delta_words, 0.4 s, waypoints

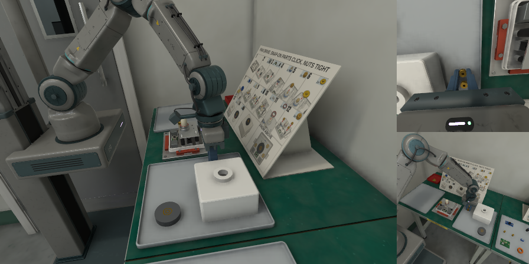R 9 357 490, 0 100 -1, -12 1 99, 16. Base. Camera 376, -4 47 88, 100 9 0

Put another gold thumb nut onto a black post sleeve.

R left 1 up 14 away 1 tipaway 1 close 16 B500500500
